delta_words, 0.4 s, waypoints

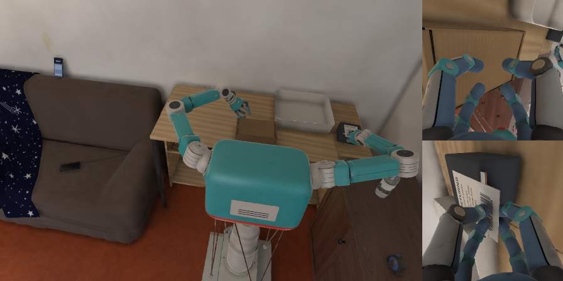R 846 1076 1177, 19 65 74, -81 53 -26, 14, tips 0 -14 123, 13 0 124, 0 13 124, -15 0 123. L 229 1004 1291, 69 72 3, 49 -49 72, 34, tips 0 25 122, 23 0 121, 0 -23 121, -24 0 121. Base. Camera 1155, 2 69 72, 100 -2 0

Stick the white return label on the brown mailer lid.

R right 0 close 14t500506499i491500497m500492498r507500498 L open 6t500502501i504500502m500496502r497500502 B500500500
